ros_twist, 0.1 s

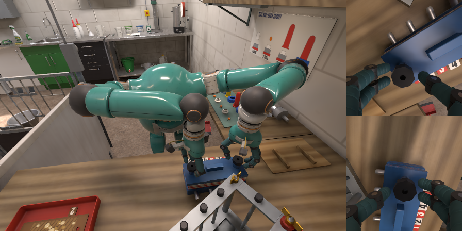R 488 39 104, -1 1 -100, -98 -20 1, 41, tips 0 -30 145, 12 29 146, -12 29 146. L 487 195 103, -1 0 -100, -57 -82 0, 42, tips 0 30 146, 12 -29 147, -12 -29 147. Base. Camera 797 -46 552, -80 8 -60, 13 99 -5

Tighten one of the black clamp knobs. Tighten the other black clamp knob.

right_twist: {linear: {x: -0.010, y: 0.006, z: 0.005}, angular: {x: -0.01, y: -0.01, z: 2.18}}
right_gripper: {position: 0.042}
right_thumb: {thumb_x: 0.000, thumb_y: 0.000, thumb_z: 0.000}
right_index: {index_x: 0.000, index_y: 0.000, index_z: 0.000}
right_middle: {middle_x: 0.000, middle_y: 0.000, middle_z: 0.000}
left_twist: {linear: {x: 0.006, y: -0.003, z: -0.007}, angular: {x: -0.03, y: 0.01, z: 2.18}}
left_gripper: {position: 0.042}
left_thumb: {thumb_x: 0.000, thumb_y: 0.000, thumb_z: 0.000}
left_index: {index_x: 0.000, index_y: 0.000, index_z: 0.000}
left_middle: {middle_x: 0.000, middle_y: 0.000, middle_z: 0.000}
cmd_vel: {linear: {x: 0.000, y: 0.000}, angular: {z: 0.00}}
